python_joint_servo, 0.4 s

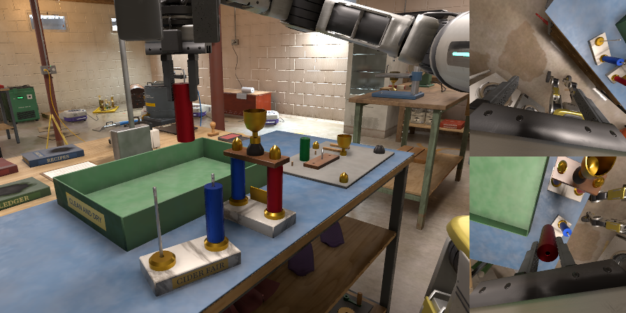R joints 109 17 -95 61 -75 99 -45, 541 -105 1165, 0 0 -100, -100 0 0, 33. L joints 138 54 -108 95 -61 109 -139, 396 289 1262, 0 0 -100, 0 -100 0, 110. Torso joints 477. Base. Camera 316 516 1245, 19 -93 -30, -98 -19 -3
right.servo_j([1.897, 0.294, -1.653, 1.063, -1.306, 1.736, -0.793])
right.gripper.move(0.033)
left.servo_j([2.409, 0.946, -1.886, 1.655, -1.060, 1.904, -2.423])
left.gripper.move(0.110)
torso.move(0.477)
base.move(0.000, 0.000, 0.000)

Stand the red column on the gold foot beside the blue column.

right.servo_j([1.849, -0.063, -1.649, 0.697, -1.323, 1.720, -0.802])
right.gripper.move(0.023)
